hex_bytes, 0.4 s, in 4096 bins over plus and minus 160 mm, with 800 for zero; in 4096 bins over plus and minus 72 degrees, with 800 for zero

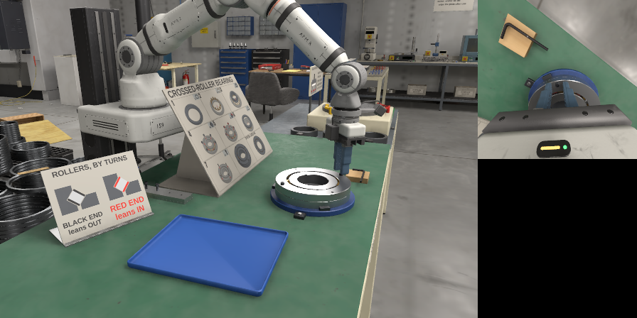R 258 318 889, 0 100 0, 25 0 -97, 22. Base. Camera 389, 0 31 95, 100 1 0

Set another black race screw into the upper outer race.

49F81B7438007FE6B6CCD800800800
